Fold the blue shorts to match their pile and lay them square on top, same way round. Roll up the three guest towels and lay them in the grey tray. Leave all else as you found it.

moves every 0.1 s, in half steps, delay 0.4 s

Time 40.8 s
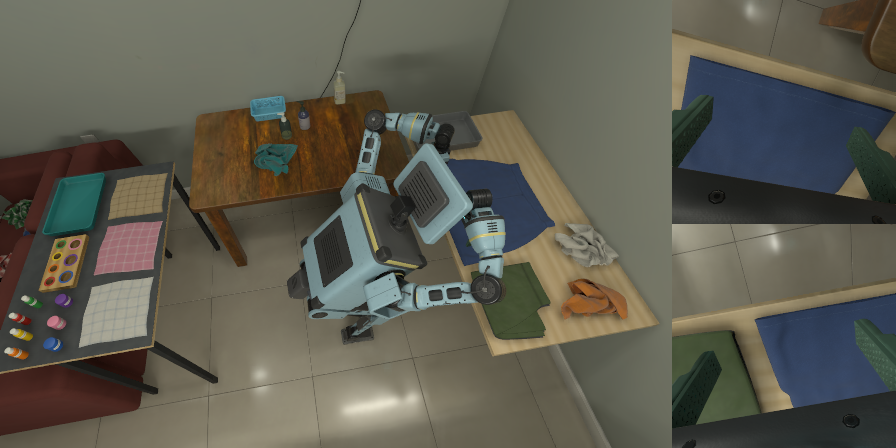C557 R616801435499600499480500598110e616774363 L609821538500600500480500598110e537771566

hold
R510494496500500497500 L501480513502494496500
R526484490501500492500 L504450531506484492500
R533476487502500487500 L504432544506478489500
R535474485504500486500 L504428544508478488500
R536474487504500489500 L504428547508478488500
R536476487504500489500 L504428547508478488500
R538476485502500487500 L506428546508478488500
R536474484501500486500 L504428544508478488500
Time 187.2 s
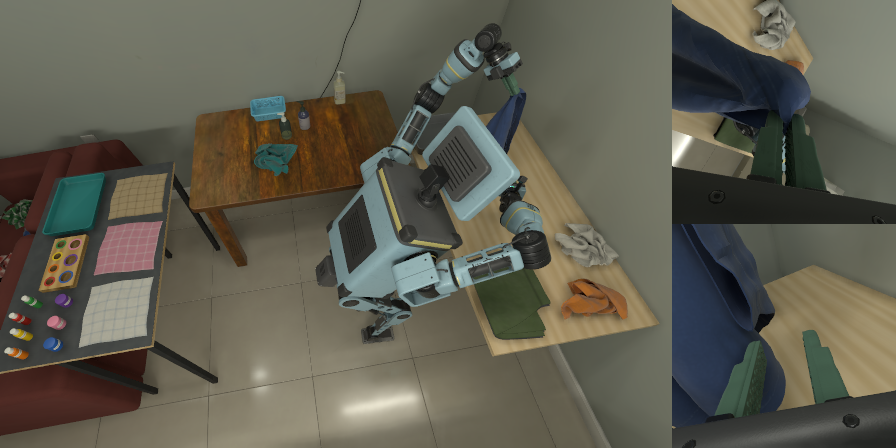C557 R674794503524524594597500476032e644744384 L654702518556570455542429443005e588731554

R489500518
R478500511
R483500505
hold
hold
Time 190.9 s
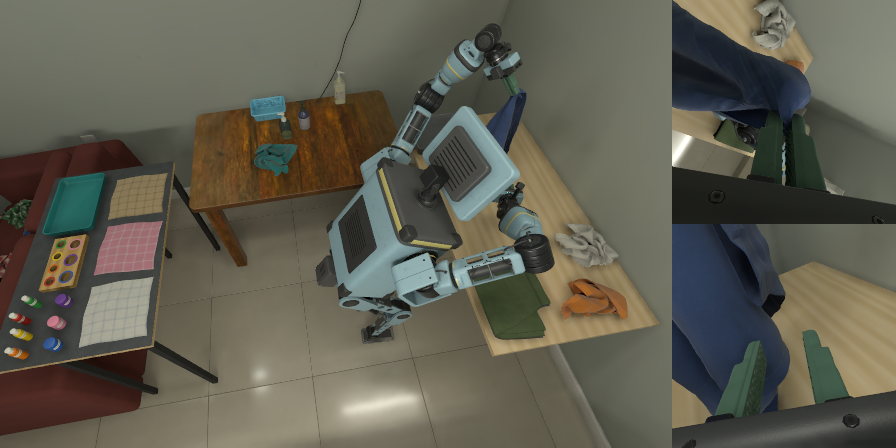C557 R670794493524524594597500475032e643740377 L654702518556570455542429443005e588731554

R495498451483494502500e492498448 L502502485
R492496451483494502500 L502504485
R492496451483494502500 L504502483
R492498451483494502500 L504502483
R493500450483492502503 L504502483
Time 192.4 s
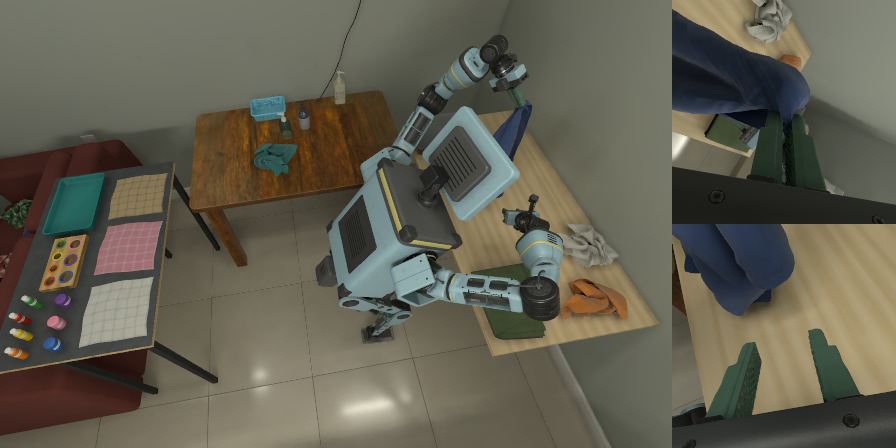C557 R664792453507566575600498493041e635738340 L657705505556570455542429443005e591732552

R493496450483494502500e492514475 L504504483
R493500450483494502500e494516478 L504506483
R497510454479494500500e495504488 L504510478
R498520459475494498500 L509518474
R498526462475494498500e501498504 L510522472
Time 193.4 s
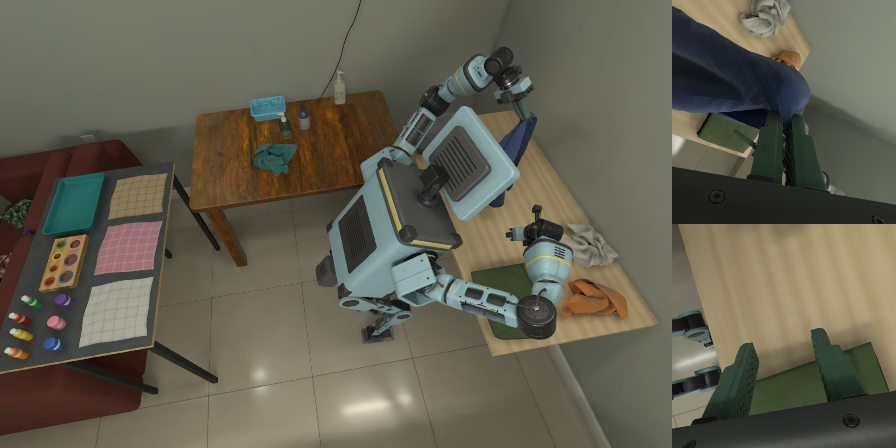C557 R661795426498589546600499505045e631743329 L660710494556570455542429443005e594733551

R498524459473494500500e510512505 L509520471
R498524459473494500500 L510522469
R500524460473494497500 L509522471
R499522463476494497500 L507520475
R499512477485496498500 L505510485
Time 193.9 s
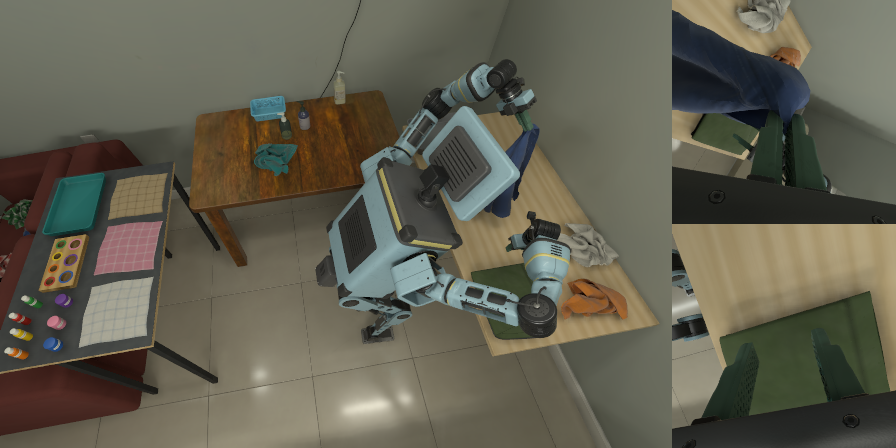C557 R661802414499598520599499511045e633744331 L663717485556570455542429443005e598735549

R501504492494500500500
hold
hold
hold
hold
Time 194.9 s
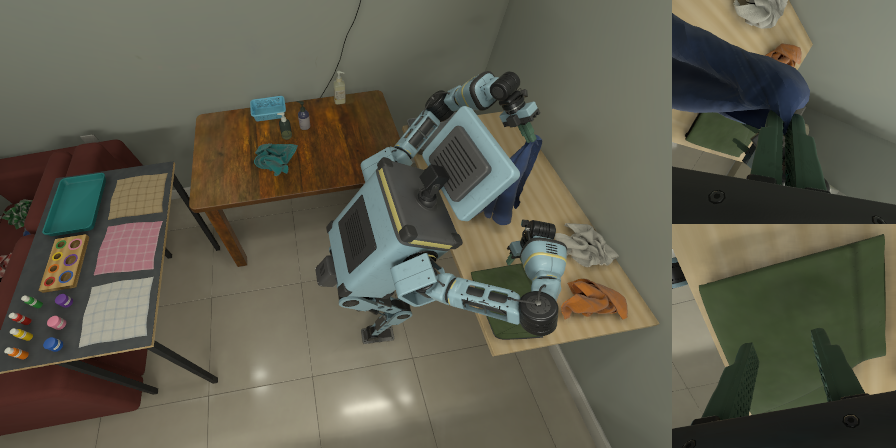C557 R661807405500600500599500515045e634744332 L665722479556570455542429443005e600737548

L495546515509500510500
L495546515511500512500
L495546515511500512500e498506507
L496544514511502512500e498508507
L495544515511502512500e501508504
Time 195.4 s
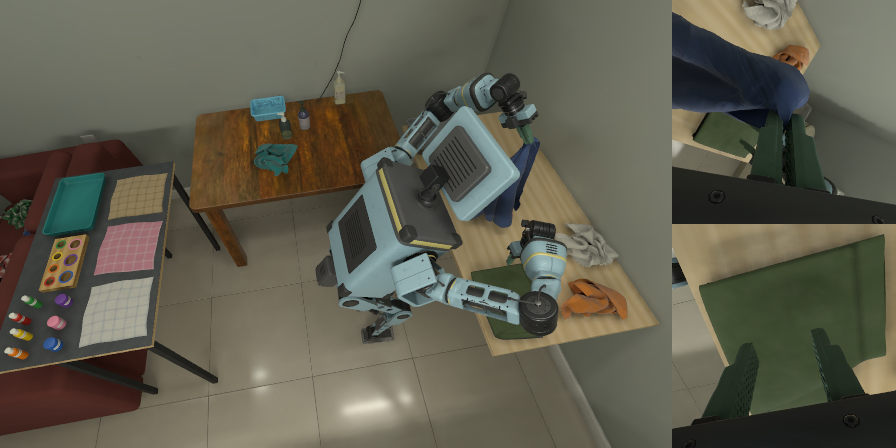C557 R661807405500600501599500515045e634744332 L664726480553573457545433441005e600738549

L495544515511500512500
L495544515511500512500
L495544515511500512500
L495544515511500512500
L495542515511500512500
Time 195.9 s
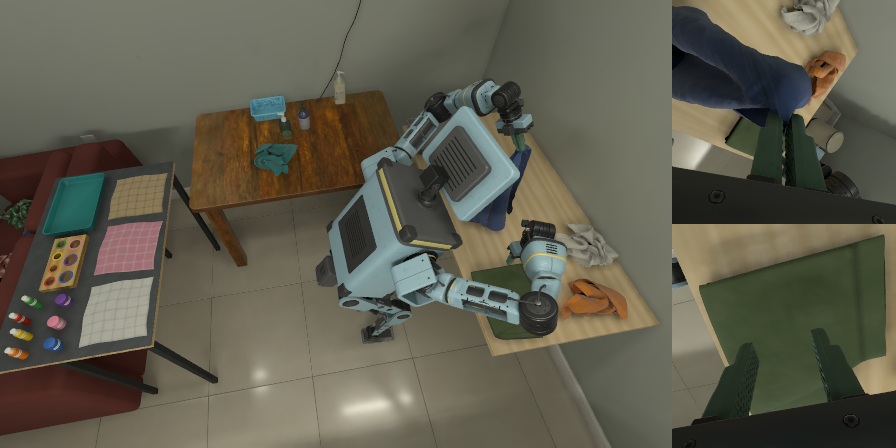C557 R661807405500600501599500515045e634744332 L663739484544582464551444435005e600741551

L492540521507500507500
L487536528
L487532530e478520530
L487532530e477518528
L485532529e473518529
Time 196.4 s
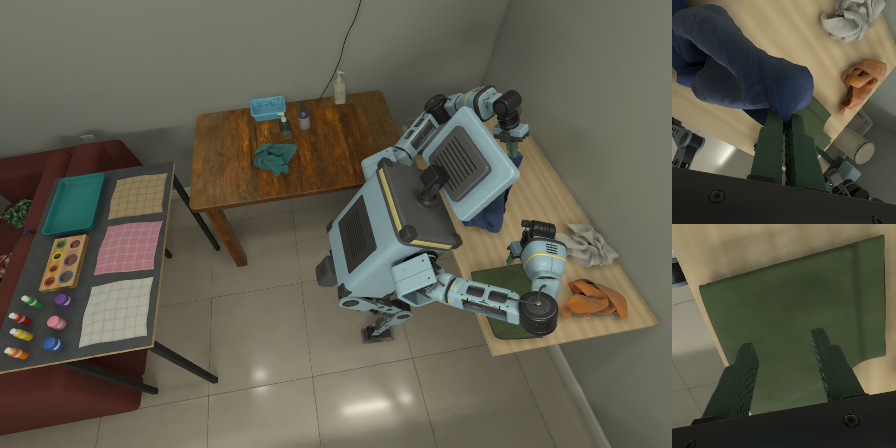C557 R661807405500600501599500515045e634744332 L661752489534590473557457430005e600746554

L487534530
L487532530
L487532530501500501500
L485534529
L485534529
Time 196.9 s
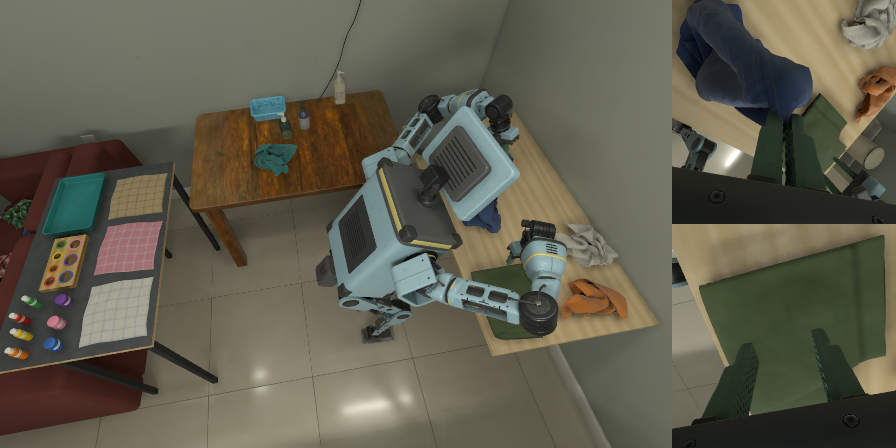C557 R661807405500600501599500515045e634744332 L658761497534590473558458430005e595750561

L487532530
L487532530
L488534529
L488534529
L487534530
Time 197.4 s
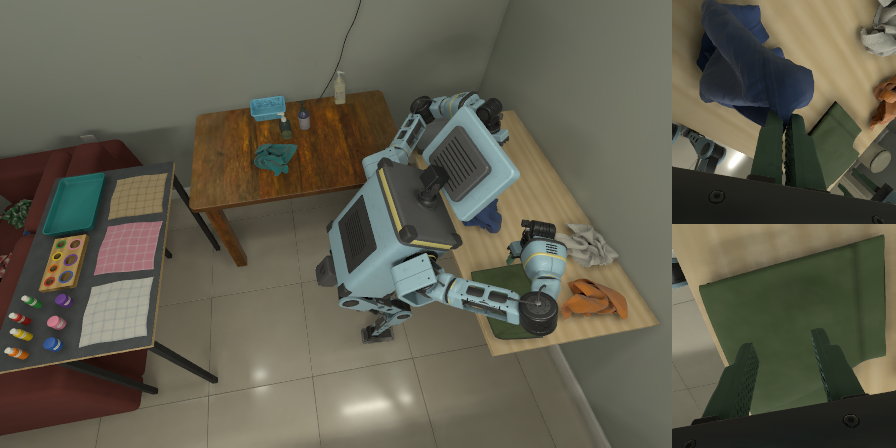C557 R661807405500600501599500515045e634744332 L654770505533591474558458430005e588757567

L485534529
L485532529
L487532530
L487534530
L487534530
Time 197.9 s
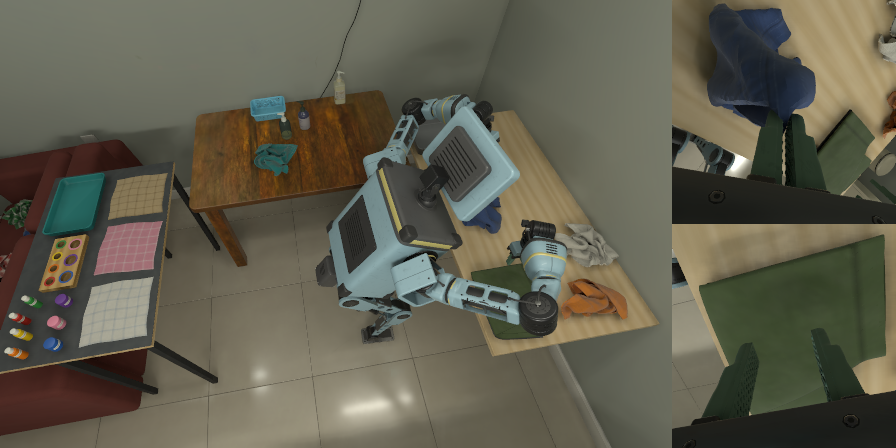C557 R661807405500600501599500515045e634744332 L651780513533591473558458430005e580763573

L484532533503500503500
L484532536505500506500e470504508
L484532536507500507500
L484530536507500507500
L482532537506500510500
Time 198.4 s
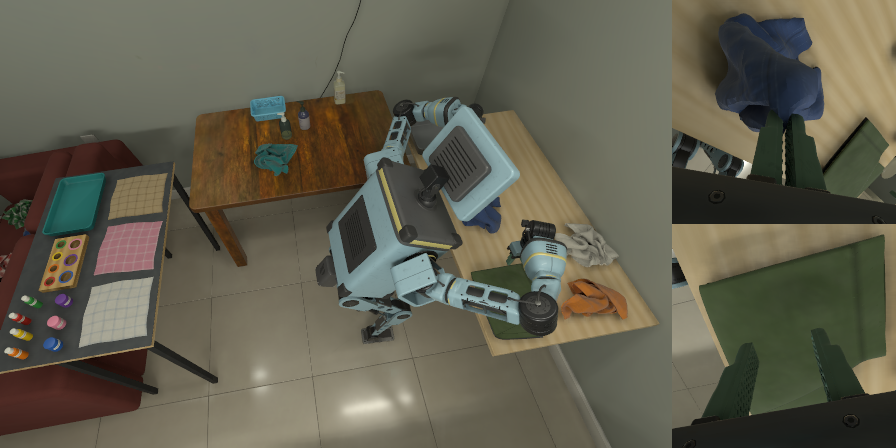C557 R661807405500600501599500515045e634744332 L647789521533591473558458430005e571769577

L483530539507500507500
L483530539507500507500
L482532537507500507500
L484530536507498507500
L484530536507500507500
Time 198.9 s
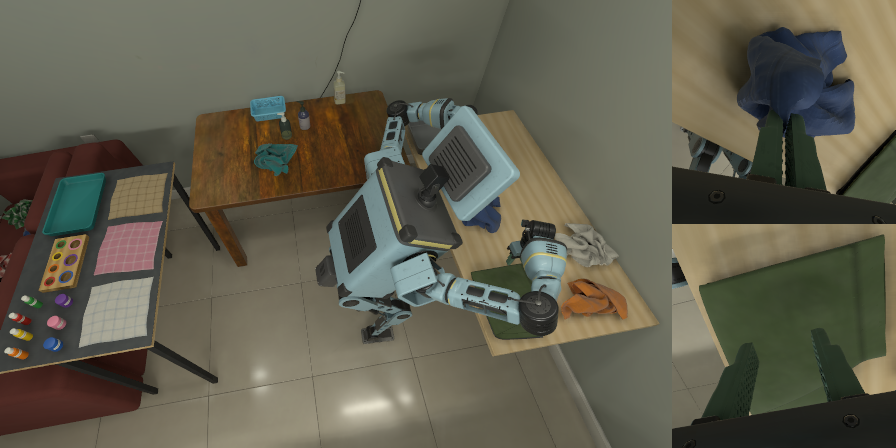C557 R661807405500600501599500515045e634744332 L642798531527594478560466428005e564771579

L482530537508500509500
L482530537508500509500
L482532537507500507500
L485532537507500507500
L485530537507500507500
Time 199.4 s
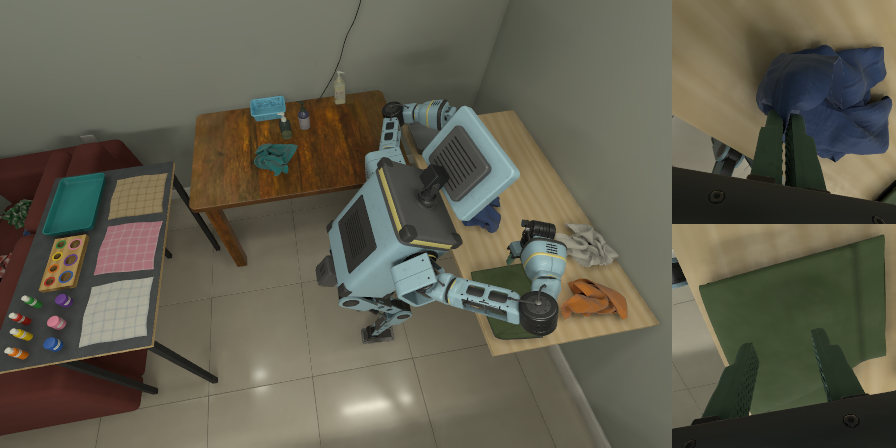C557 R661807405500600501599500515045e634744332 L638806541520597484563474426005e558773580

L484526533507500507500
L489516521
L497506508
hold
hold
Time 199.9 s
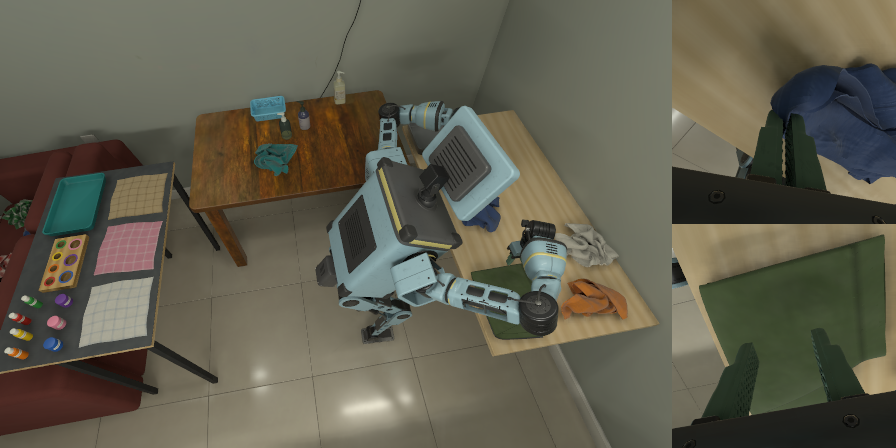C557 R661807405500600501599500515045e634744332 L633815552513599490564484425005e554775580

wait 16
L499500499
L500500497 B500501500
L500500494 B500503500
L499500493 B501504500
L501500492 B501505500
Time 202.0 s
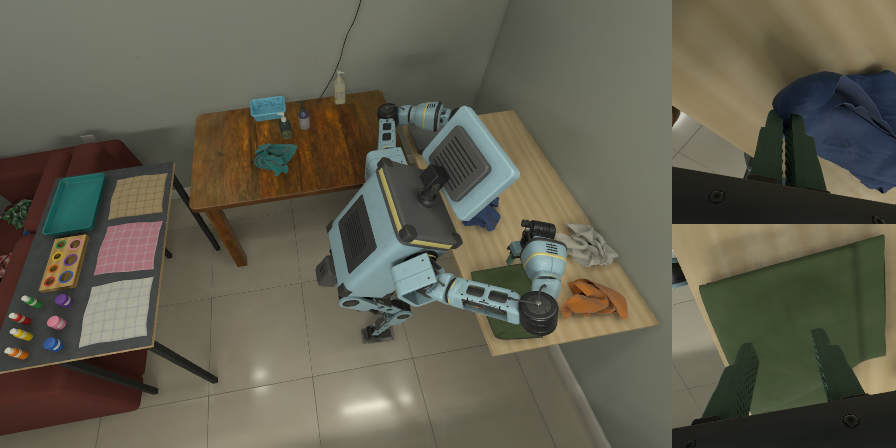C557 R661807405500600501599500515045e634744332 L632817554511599491564486425005e552775580

R500500500 L501500489 B501506500
L500500484 B501508500
L500500482 B501509500
L500500482 B502509500
L500500479 B502510500
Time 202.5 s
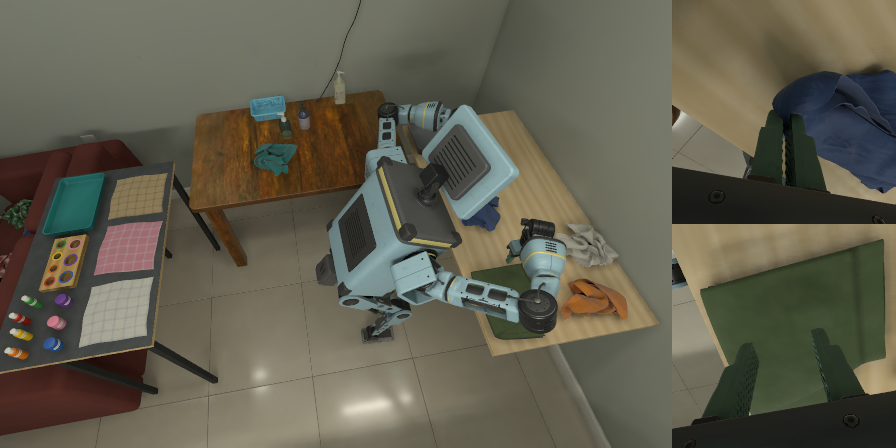C557 R661807407500600501599500515045e634744334 L632817554511599491564486425005e553775582

L500498476 B502512499
L500500476 B502513499
L500500476 B502513500
L500500473 B502514500
L500500470 B502514500
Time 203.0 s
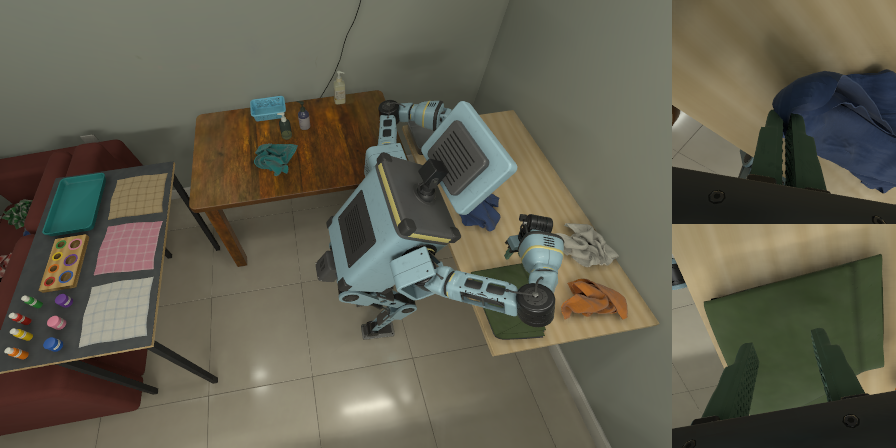C557 R661807411500600501599500515045e634744339 L632817554511599491564486425005e555775587

L500500470e513496499 B502515500
L500500470e511492501 B502516500
L499500469 B503516499
L498500467 B503516499
L501498467 B503516500
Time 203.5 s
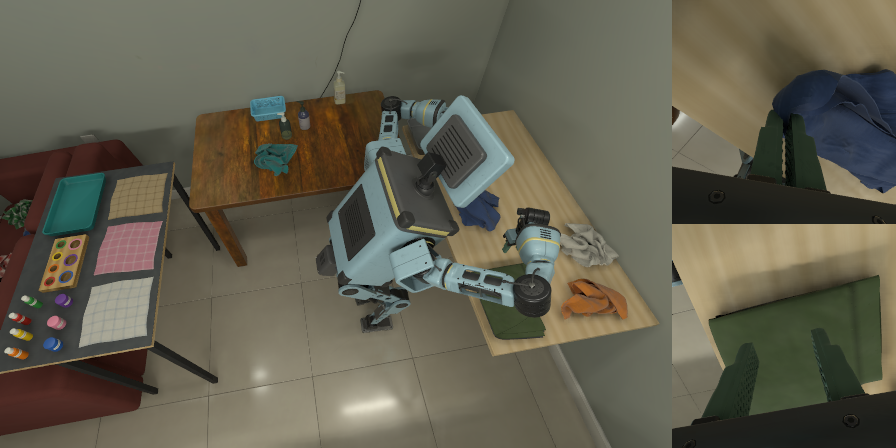C557 R661807419500600501599500515045e633744346 L632817554511599491564486425005e558775594

L501500467 B502516500
L501500467 B502517500
L499500466 B502517500
L499500469 B503516500
L499500469500498500500 B503515499
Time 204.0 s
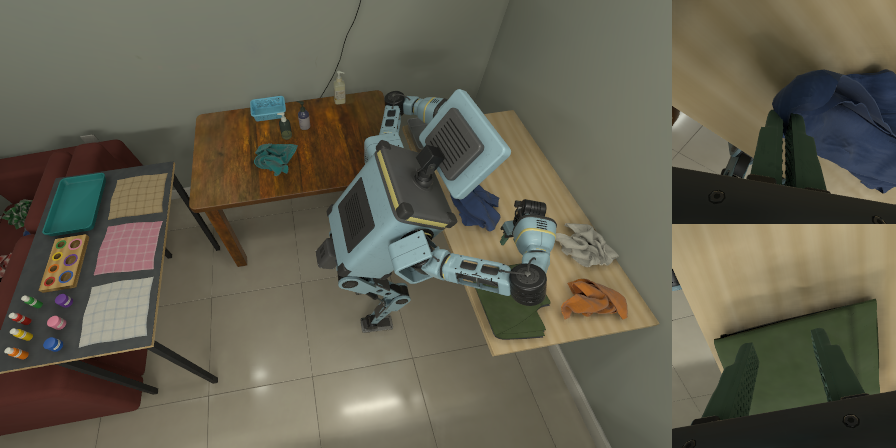C557 R661807428500600501599500515045e633744357 L632817554511599491564486424005e564774604

L500500470 B502515499
L500498470500500500500 B502515500
L499498472 B502515500
L500500473 B502514500
L502500475 B502513500
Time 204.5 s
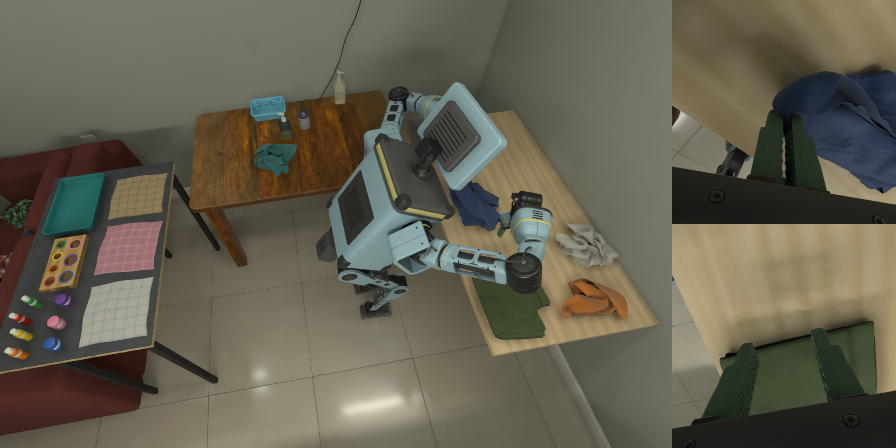C557 R661807437500600500599500515045e633744364 L632817554511599491564486425005e569774610

L500500476 B502512500
L499500477 B502511500
L500500482 B502510500
L501500483e513490494 B502509499
L500500484 B501508499
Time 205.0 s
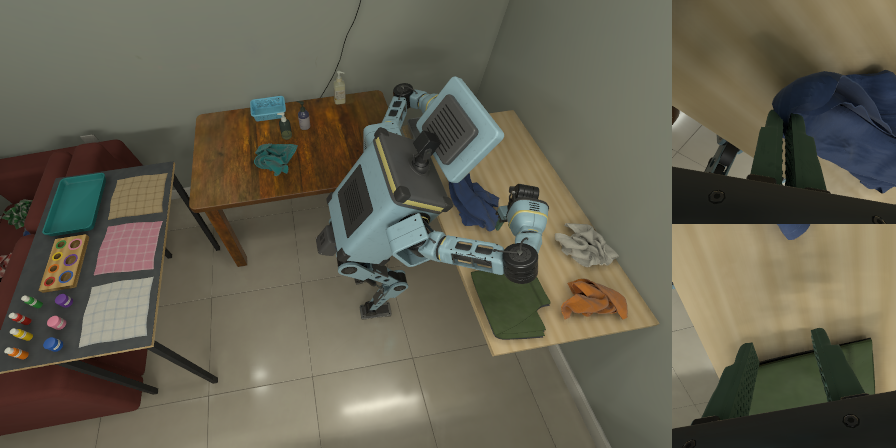C557 R660807445500600500599500515045e633744372 L632817554511599491565486425005e575774616

L498500486 B501507500
L498500489 B501505500
L501498492 B501504500
L502500493 B500503500
L499500496 B500502500
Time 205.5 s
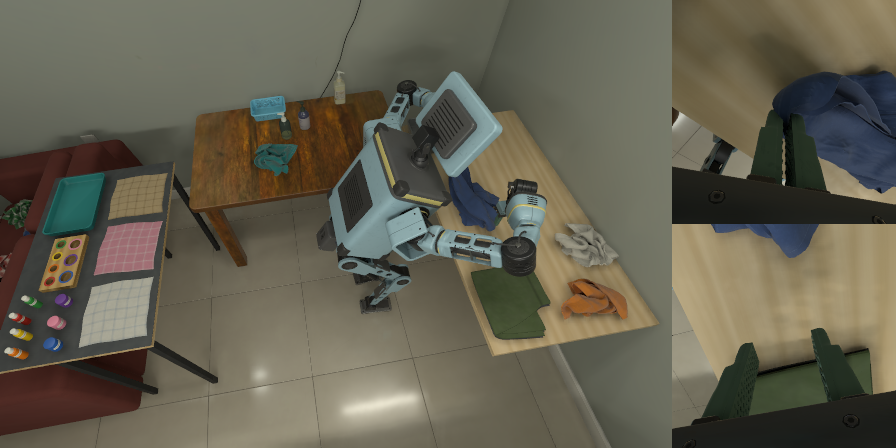C557 R661807450500600501599500515045e632743378 L632817554511599491564486425005e579773620

hold
hold
hold
L500500500
hold
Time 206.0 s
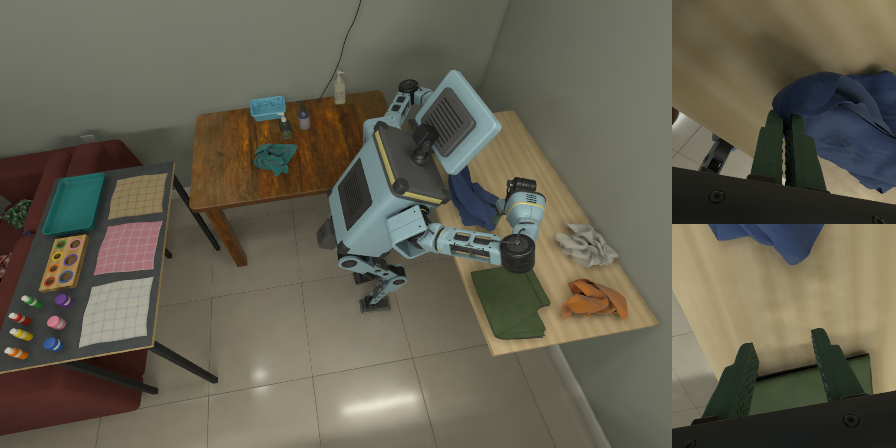C557 R660807452500600500599500515045e633743380 L632817554511599491564486425005e581773621

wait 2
R504506510500494500500
R509510519500488500500
R511514525500486500500
R511514528500484500497
R514516531500482500497
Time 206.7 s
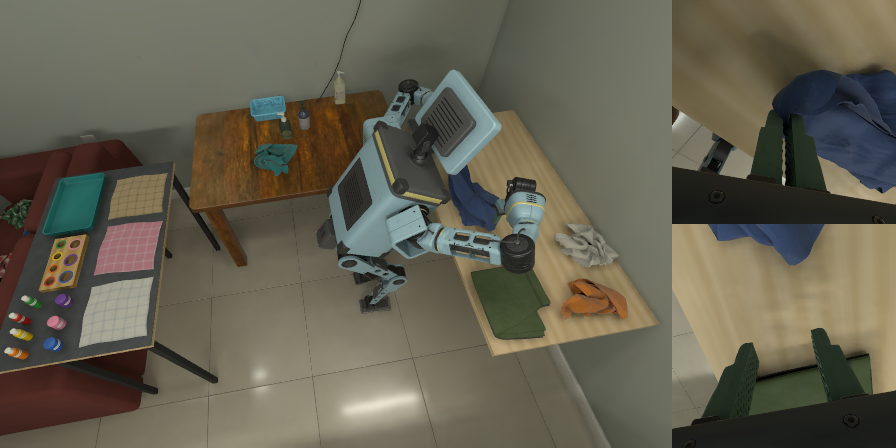C557 R660807452500600501599500515045e633743380 L632817554511599491564486425005e581773621

R513518533500480500500
R515520535500478500500
R517520538500476497500
R517522541500476497500
R519524542500476500500
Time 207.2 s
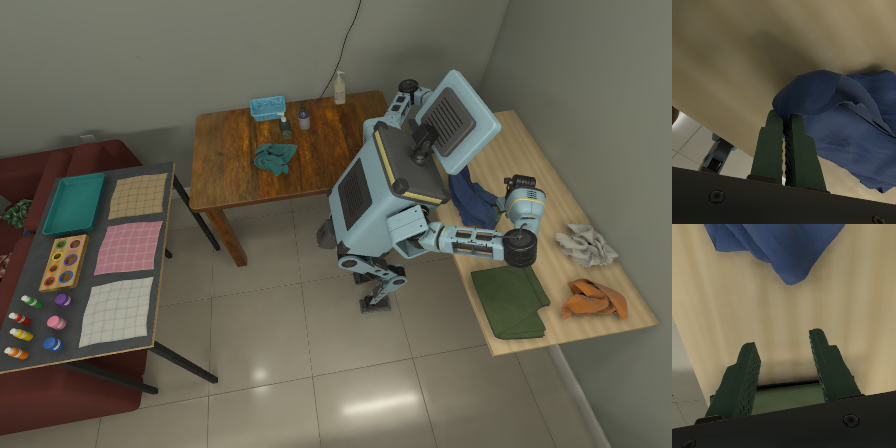C557 R664811460499600500595501530042e638746388 L632817554511599491564486425005e581773621

R520524544500474500500
R518524545500472500500e516510545
R518524545500472500500
R520526547500472500497
R521526545500474500500
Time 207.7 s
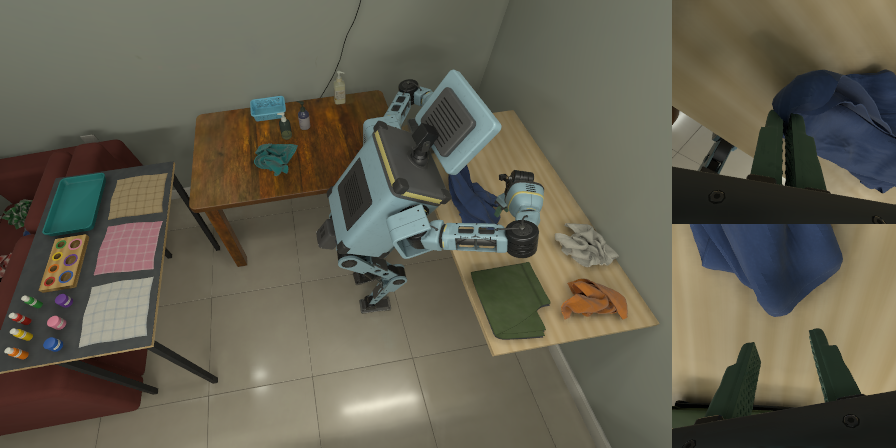C557 R668817470500600500587500549042e643749397 L632817554511599491564486425005e581773621

R520526544501474499500
R519524542500474497500
R519522542499474499500
R517522541500474500500
R516522539500476500500
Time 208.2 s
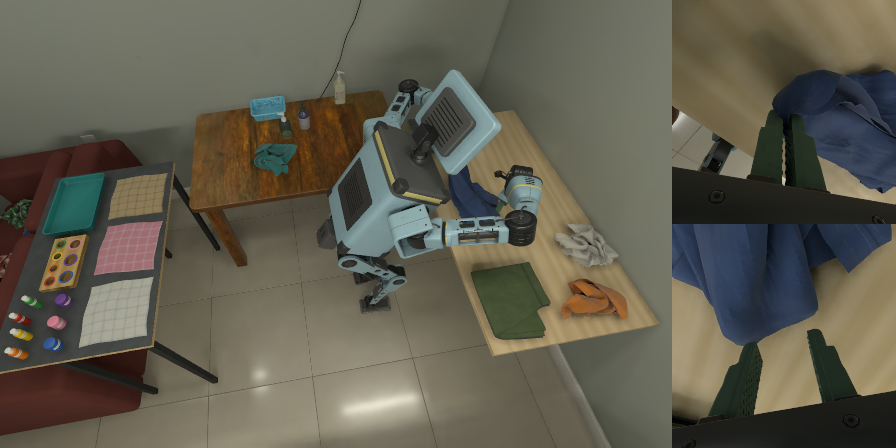C557 R673824482499600500571501570039e647754411 L632817554511599491564486425005e581773621

R516520536500478500500
R515518535501480499500
R514518531501482499500
R512516529500484500497
R511514525500484500500
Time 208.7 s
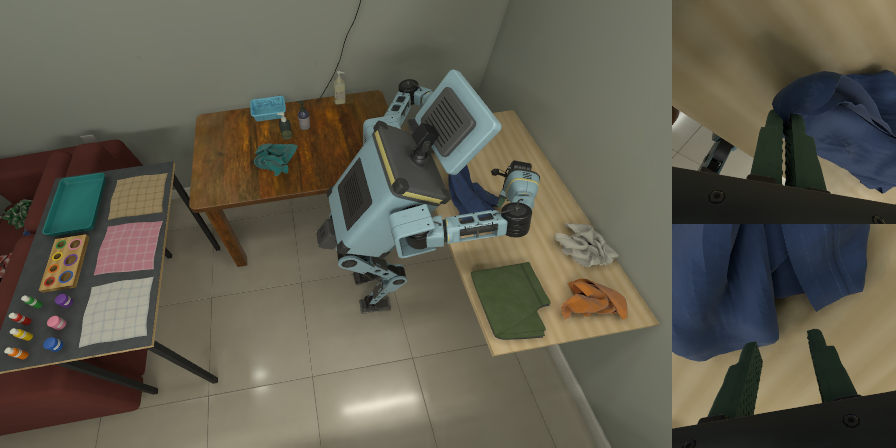C557 R678830494499600500552501586039e649760423 L632817554511599491564486425005e581773621

R509512522500488500500
R505508512499494499500
hold
R501498499501500499500
hold
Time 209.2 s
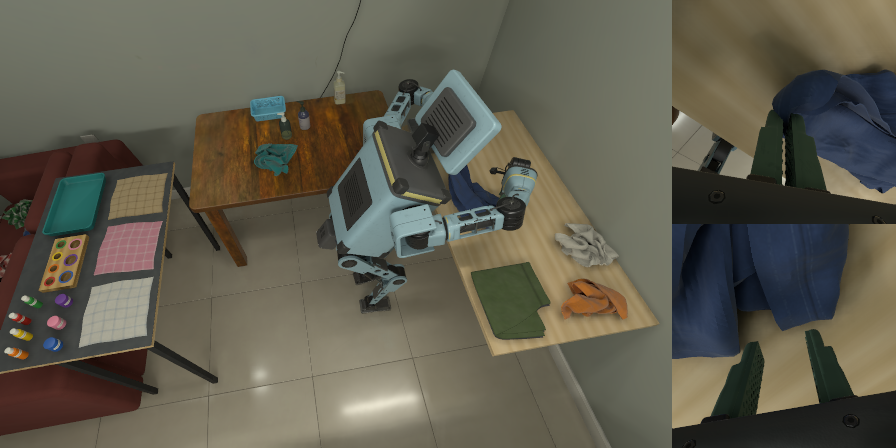C557 R682835502499600500536500593036e649766433 L632817554511599491564486425005e581773621

hold
hold
hold
R497516500
R497530500500500500503
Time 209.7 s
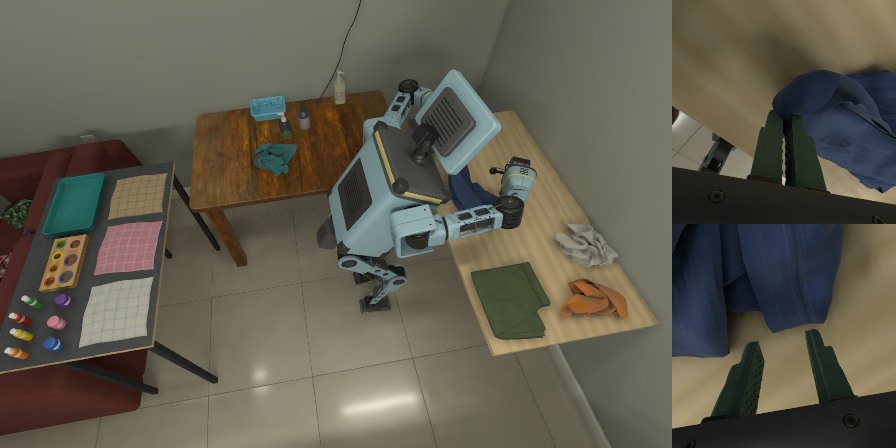C557 R682836504500600500533500594036e649766435 L632817554511599491564486425005e581773621

R497536500
R499536501
R499536501
R499532501
R497520500
hold
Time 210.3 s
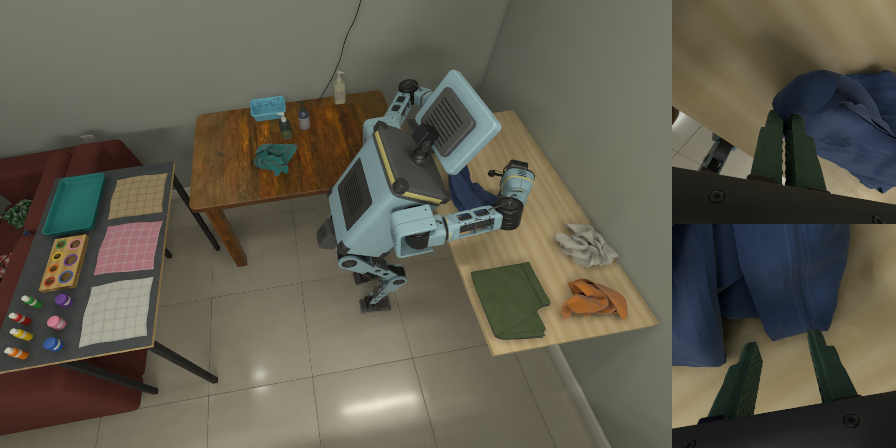C557 R682841504500600500533500594039e649769435 L632817554511599491564486425005e581773621

hold
R500500500
hold
R500500500499498501500
hold
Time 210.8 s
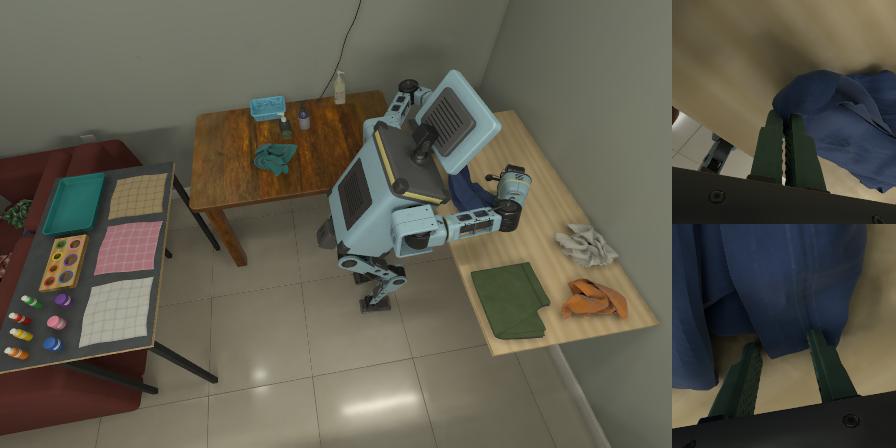C557 R681847504500600500533500594039e649773436 L632817554511599491564486425005e581773621

R500504500500500500500
R500506500
R500506500
R500506500
R500508500
R500508500
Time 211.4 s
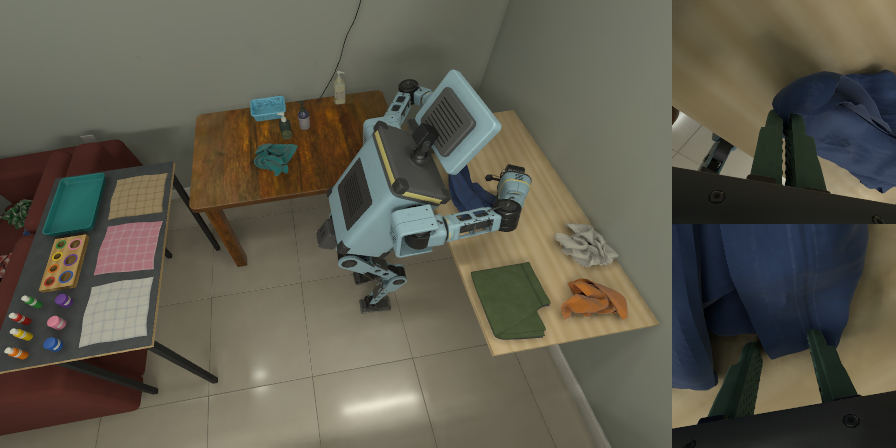C557 R681848504500600500533500594039e649773436 L632817554511599491564486425005e581773621

R500506500
R500506500
hold
hold
R499506499
hold
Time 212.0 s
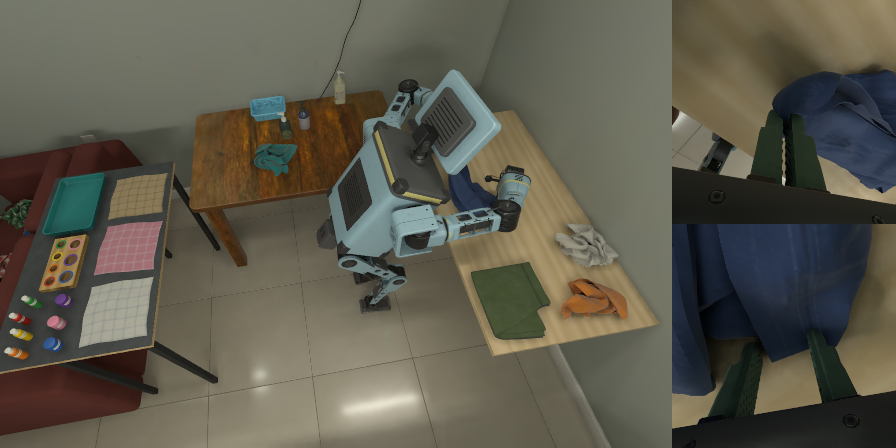C557 R682849504500600500533500594038e649774436 L632817554511599491564486425005e581773621

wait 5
R500508500497500500495
R499508499
R497506497499500501492
hold
R499508496499500501494
R498508494
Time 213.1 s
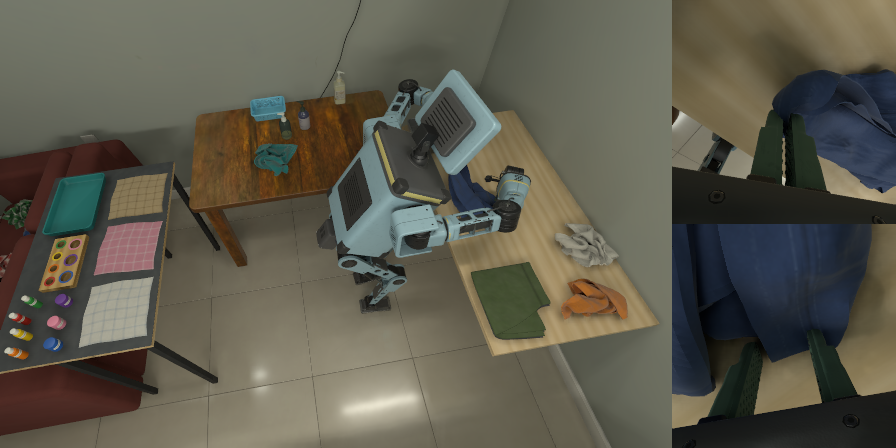C557 R682849504500600500533500594035e649774436 L632817554511599491564486425005e581773621

R499508493497500500493
hold
R499506496497500500493
R498508494
R499508493499500501494
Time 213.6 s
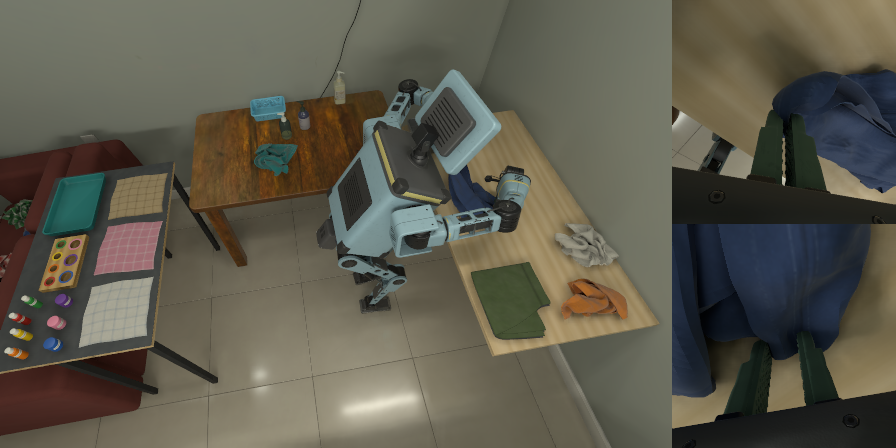C557 R681849504500600501533499594023e649774436 L632817554511599491564486425005e581773621

R499508493499500501494
R499508496
hold
hold
hold
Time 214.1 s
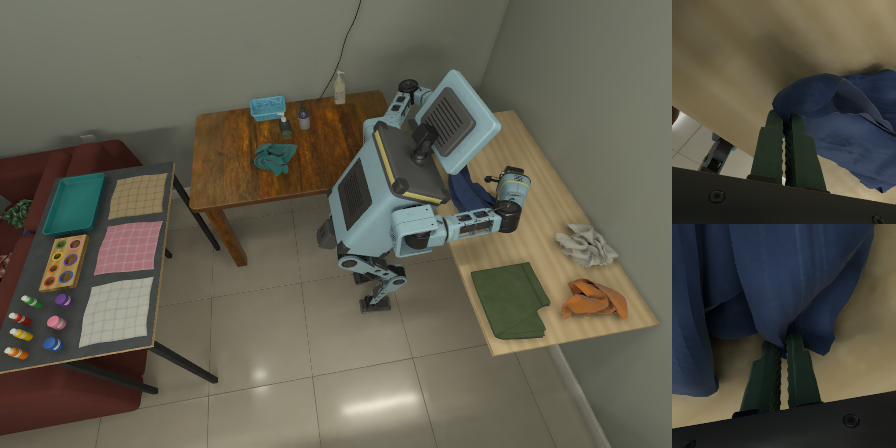C557 R681849503500600500533500594006e649774435 L632817554511599491564486425005e581773621

R499506496
hold
R499508496
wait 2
R500508497
hold
R501498499500500500500
R500490494500504500500
R499482493497510500490
R499474493499512499500
R500468494500512500500
R502468493500512500500
R502470496500510500500
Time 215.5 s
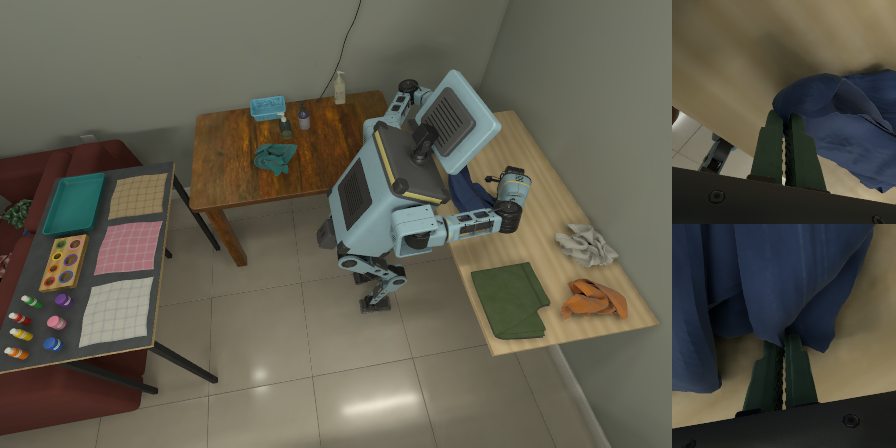C557 R681848502500600500534500594005e649773434 L632817554511599491564486425005e581773621

R502468496500510500500
R500470494500510500500
R502484496500506500500
R501496499
hold
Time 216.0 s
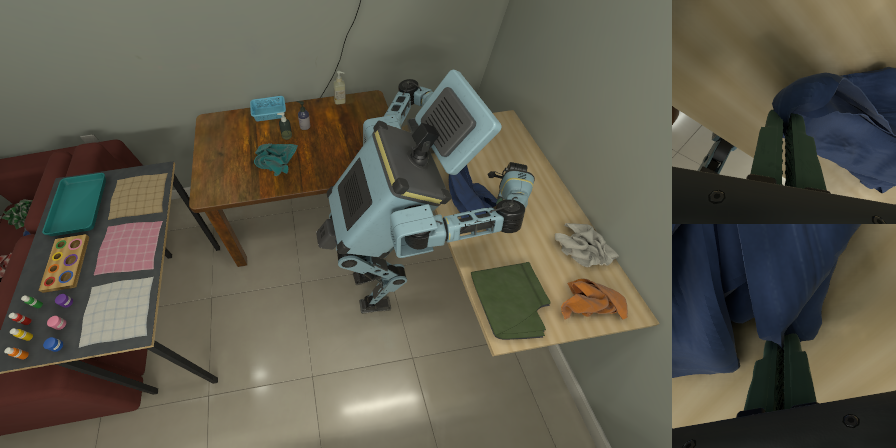C557 R681840501500600500544500590003e650768432 L632817554511599491564486425005e581773621

R499500501
hold
hold
hold
hold
hold
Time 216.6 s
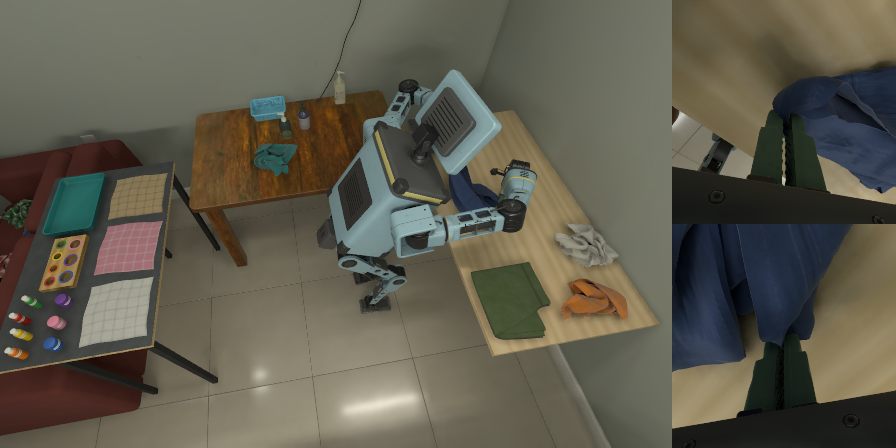C557 R681836500500600500548500588003e649766431 L632817554511599491564486425005e581773621

R499482493501508499500 L506490500503500500500
R498464489502516496500 L513480499504500499500
R498458486502518496500 L516476497504502499500
R497458484502516496500 L514476498506502500500
R495458486502516496500 L513478499506500500500
R497458487502516496500 L514478498504500499500
R497460487502516496500 L514476498504500499500
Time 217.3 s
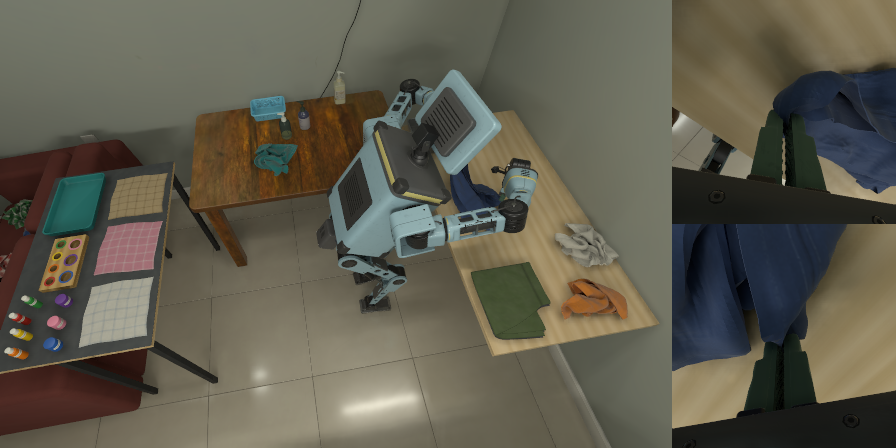C557 R681831499502600500555498584003e649763429 L633814554512599493564487424005e582772620

R498460486503516495500e493468480 L514476498504502499500
R498458486503516495500e491468478 L516476500504502499500
R497458484502516496500e491470481 L516478500504500499500
R497458484502516496500 L516478500507500499500
R497460487502516496500 L514478498
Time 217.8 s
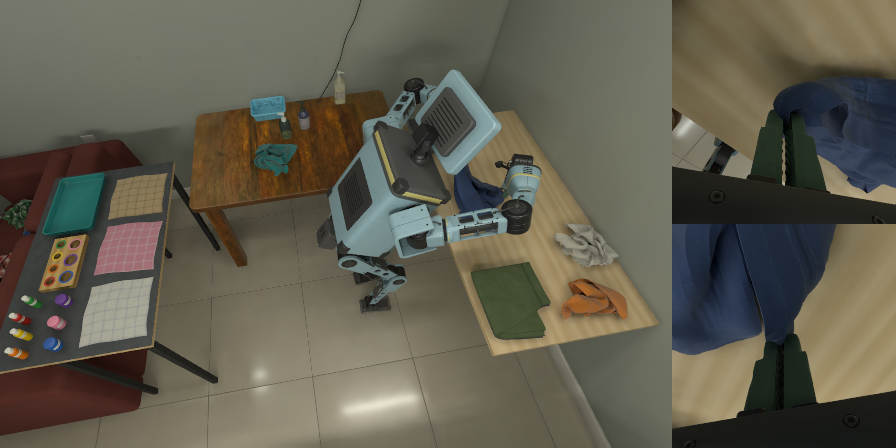C557 R680820495507600501567494574003e648756423 L637808554512599497563490423005e587769618

R497458487502518496500 L514476498504502499500
R498458486503516495500 L513476499504502499500
R495456486503514495500 L513468499504502496500
R494456484503512495500 L511460498503502495500
R492452485505512493500 L510458496502502493500e502472493
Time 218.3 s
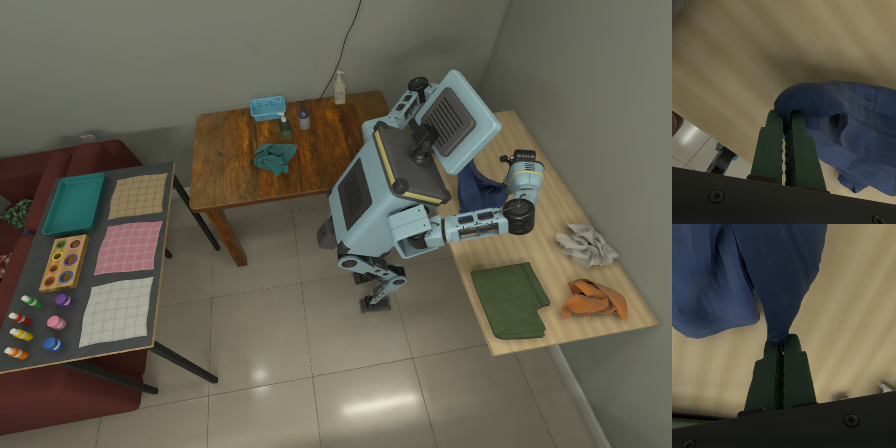C557 R680809491512599502577490563003e646748417 L642802553513599501563493422005e592766615

R495454486505512493500 L510458496502502493500e503474492
R494454484503510495500 L510458496503504495500
R494454484503510495500 L511458498503504495500
R492452485505512493500 L511456498503502492500
R492454485505512493500e481472482 L509458498503502492500e498468491
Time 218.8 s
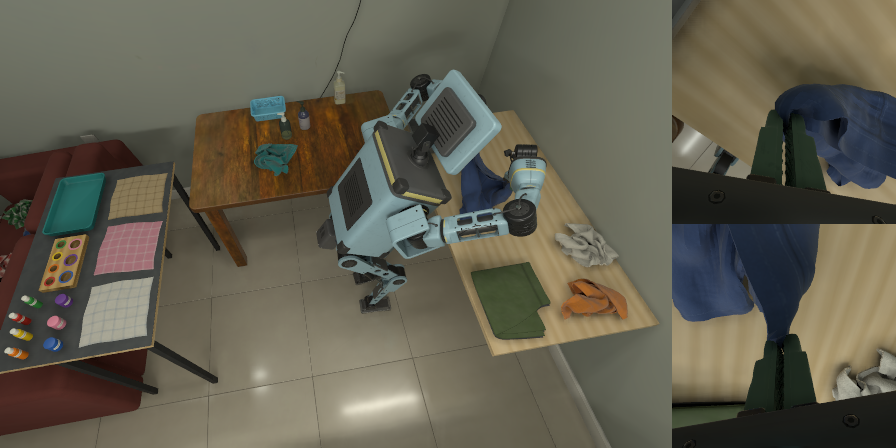C557 R678796487518598504584483552003e643741412 L645792553518598503561492421005e594761612

R492454485505512493500e480472483 L510456496502504493500e495458494
R492452485505510493500 L510456496502504493500e496464490
R495452486503510495500e490490482 L510458496502502493500
R495454486503512495500e495500486 L511458498502502493500
R494456484505512493500e494496484 L511456498503504495500
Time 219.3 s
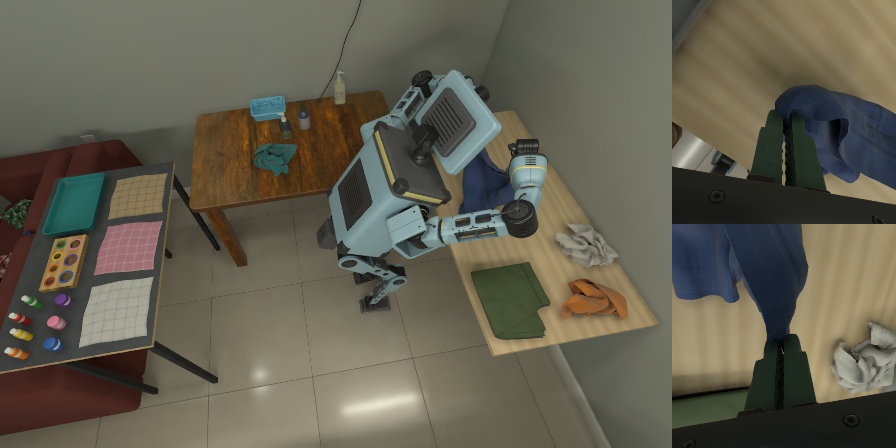C557 R677784482524597505588476542003e639735406 L648780552524597505558490419005e595754610

R494454484505512493500e492494485 L510456496505504493500
R494452484505512493500e495498488 L510456496503502492500
R494454484503512495500 L511458498502502493500
R492454485503510495500 L511458498502502493500
R492452485505510493500 L509458498502504493500
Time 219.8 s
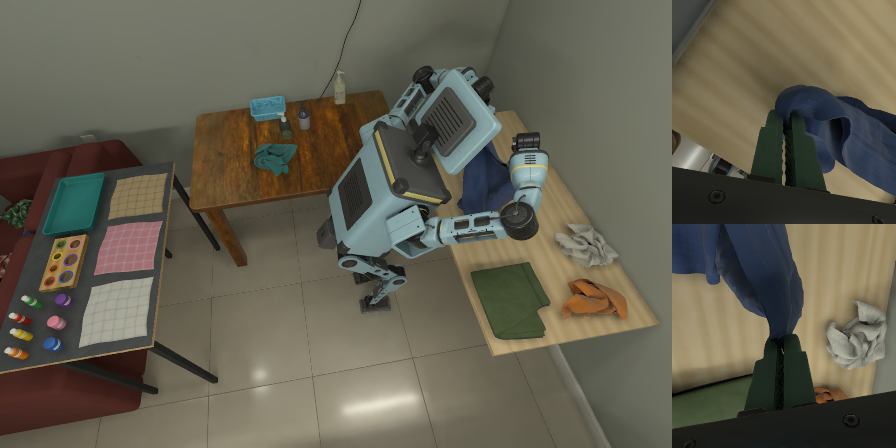C557 R675771478531595506590469531003e636731402 L651768551530595506554488417005e595747607

R494452487505508493500 L506454495503504492500
R494452490503504492500 L504452496503502492500
R495452491503502492500 L504452496503502492500
R496452490503502492500 L504454496503502492500
R495454491503504492500e497496500 L504454496503502492500
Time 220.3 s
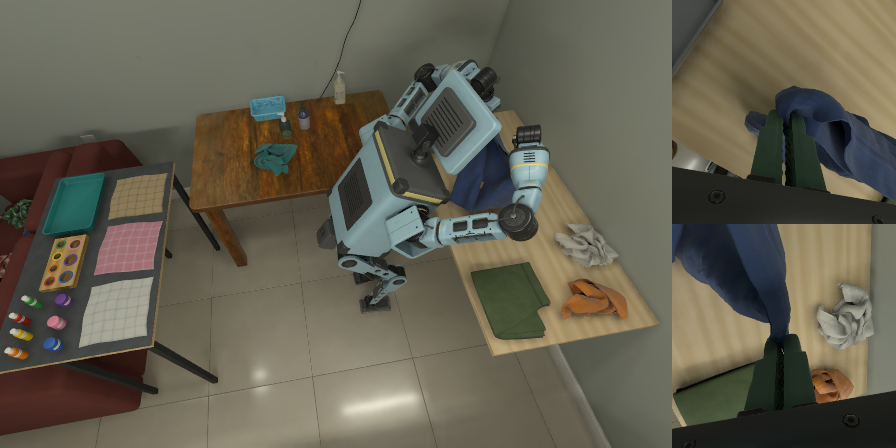C557 R673758474537593507590462521003e633728399 L654757550537593507551486415005e596742604

R495454491502504490500e499498501 L502452496503502492500
R495454491501502492500e492490499 L503452497502502490500
R494452490502502493500e485482498 L504454496502504490500
R495450491503502492500 L503454495503502492500
R495452491503502492500 L503452495503502492500
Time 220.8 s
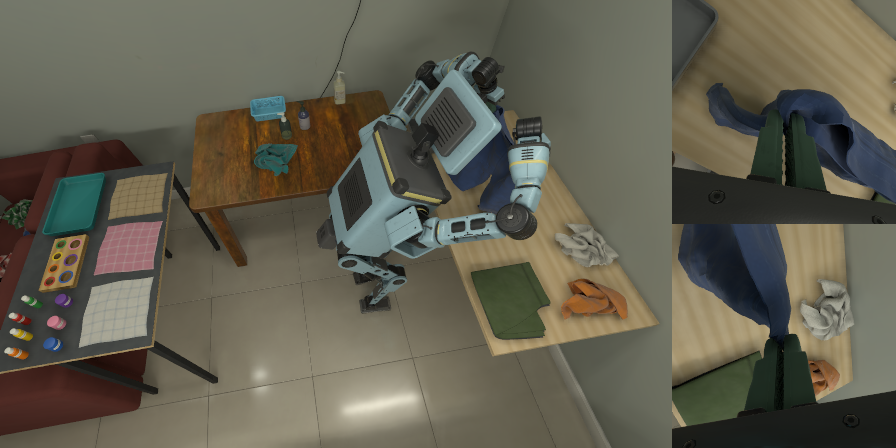C557 R672745472544589508588455517003e630725397 L655744549544589509549485414005e596736600

R495452491503502492500 L503452495503502492500e491474484
R495452491502502490500 L503452497503502492500
R494452490502502490500 L503452497503502492500
R495456491503502492500 L504456496503502492500
R498472494 L503472497502502493500
